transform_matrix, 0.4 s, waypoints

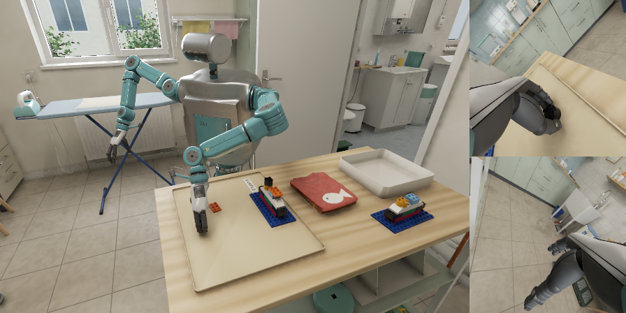R 322 -467 -4, 0 0 -100, 100 0 0, 96, tips 15 -12 123, 21 106 124, 4 106 125. L 618 195 22, 0 0 -100, -79 -62 0, 34, tips 15 -21 125, 21 -71 125, 4 -70 126. Base. Camera 1133 554 604, -80 -36 -47, -40 92 -1
right matrix: -0.001 1.000 0.001 0.322 1.000 0.001 0.000 -0.467 0.000 0.001 -1.000 -0.004; gripper: 0.096; thumb: 0.015 -0.012 0.123; index: 0.021 0.106 0.124; middle: 0.004 0.106 0.125
left matrix: 0.619 -0.786 -0.004 0.618 -0.786 -0.619 0.001 0.195 -0.003 0.003 -1.000 0.022; gripper: 0.034; thumb: 0.015 -0.021 0.125; index: 0.021 -0.071 0.125; middle: 0.004 -0.070 0.126
base: 0.000 0.000 0.000

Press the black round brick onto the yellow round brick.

right matrix: -0.001 1.000 0.000 0.322 1.000 0.001 0.001 -0.467 0.001 0.000 -1.000 -0.004
left matrix: 0.623 -0.782 0.003 0.618 -0.782 -0.623 -0.003 0.195 0.004 0.000 -1.000 0.022; gripper: 0.012; thumb: 0.015 -0.028 0.125; index: 0.021 -0.064 0.125; middle: 0.004 -0.061 0.126
